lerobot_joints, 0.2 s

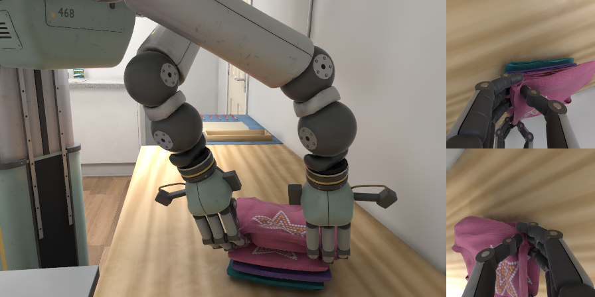R joints 86 2 -125 50 -40 27 -135, 659 17 83, 2 33 -94, 30 -90 -31, 1, tips 0 -5 143, 23 1 144, 0 14 148, -23 6 144. L joints 89 -23 -130 68 -77 1 108, 504 -32 83, 24 39 -89, -31 90 31, 4, tips 0 7 143, 23 -5 144, 0 -15 147, -23 -8 145. Torso joints 828. Base. Camera 754 -530 398, -47 84 -27, 87 49 3
{"right_j1.pos": 86.2, "right_j2.pos": 1.7, "right_j3.pos": -125.3, "right_j4.pos": 50.2, "right_j5.pos": -40.3, "right_j6.pos": 27.4, "right_j7.pos": -134.8, "right_grip.pos": 1, "right_thumb_x.pos": 0.0, "right_thumb_y.pos": -4.9, "right_thumb_z.pos": 142.6, "right_index_x.pos": 23.0, "right_index_y.pos": 1.3, "right_index_z.pos": 143.5, "right_middle_x.pos": 0.0, "right_middle_y.pos": 14.1, "right_middle_z.pos": 147.6, "right_ring_x.pos": -23.0, "right_ring_y.pos": 5.7, "right_ring_z.pos": 143.9, "left_j1.pos": 89.4, "left_j2.pos": -23.3, "left_j3.pos": -129.7, "left_j4.pos": 67.9, "left_j5.pos": -76.8, "left_j6.pos": 0.7, "left_j7.pos": 108.5, "left_grip.pos": 3, "left_thumb_x.pos": 0.0, "left_thumb_y.pos": 6.9, "left_thumb_z.pos": 142.7, "left_index_x.pos": 23.0, "left_index_y.pos": -5.3, "left_index_z.pos": 144.0, "left_middle_x.pos": 0.0, "left_middle_y.pos": -15.0, "left_middle_z.pos": 147.0, "left_ring_x.pos": -23.0, "left_ring_y.pos": -8.4, "left_ring_z.pos": 145.3, "t1.pos": 827.8, "forward.pos": 0.0, "left.pos": 0.0, "turn_left.pos": 0.0}

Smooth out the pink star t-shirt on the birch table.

{"right_j1.pos": 86.0, "right_j2.pos": 1.6, "right_j3.pos": -125.5, "right_j4.pos": 49.9, "right_j5.pos": -40.3, "right_j6.pos": 27.5, "right_j7.pos": -134.9, "right_grip.pos": 0, "right_thumb_x.pos": 0.0, "right_thumb_y.pos": 4.8, "right_thumb_z.pos": 137.4, "right_index_x.pos": 23.0, "right_index_y.pos": 1.2, "right_index_z.pos": 143.5, "right_middle_x.pos": 0.0, "right_middle_y.pos": 2.2, "right_middle_z.pos": 142.9, "right_ring_x.pos": -23.0, "right_ring_y.pos": 4.3, "right_ring_z.pos": 144.0, "left_j1.pos": 88.8, "left_j2.pos": -23.0, "left_j3.pos": -129.5, "left_j4.pos": 67.4, "left_j5.pos": -76.5, "left_j6.pos": 0.3, "left_j7.pos": 107.9, "left_grip.pos": 0, "left_thumb_x.pos": 0.0, "left_thumb_y.pos": -4.1, "left_thumb_z.pos": 137.1, "left_index_x.pos": 23.0, "left_index_y.pos": -4.3, "left_index_z.pos": 143.7, "left_middle_x.pos": 0.0, "left_middle_y.pos": -4.6, "left_middle_z.pos": 143.5, "left_ring_x.pos": -23.0, "left_ring_y.pos": -4.4, "left_ring_z.pos": 144.0, "t1.pos": 827.2, "forward.pos": 0.0, "left.pos": 0.1, "turn_left.pos": 0.0}
